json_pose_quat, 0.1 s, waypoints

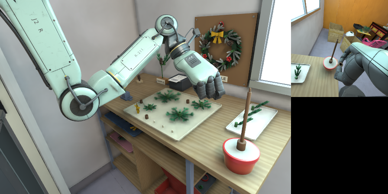R 501 -145 241, 29 -5 -95, -21 -98 -1, 4, tips 23 39 128, 24 70 131, 8 54 76, -14 52 67. Camera 73 -480 521, 44 78 -44, 84 -54 -12
{"arm": {"position": [0.501, -0.145, 0.241], "rotation": [0.011, 0.983, -0.105, 0.150], "gripper": 0.004, "thumb": [0.023, 0.039, 0.128], "index": [0.024, 0.070, 0.131], "middle": [0.008, 0.054, 0.076], "ring": [-0.014, 0.052, 0.067]}}

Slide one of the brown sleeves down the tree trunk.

{"arm": {"position": [0.513, -0.228, 0.304], "rotation": [0.016, 0.982, -0.104, 0.155], "gripper": 0.000, "thumb": [0.023, 0.044, 0.126], "index": [0.025, 0.064, 0.128], "middle": [0.008, 0.053, 0.076]}}
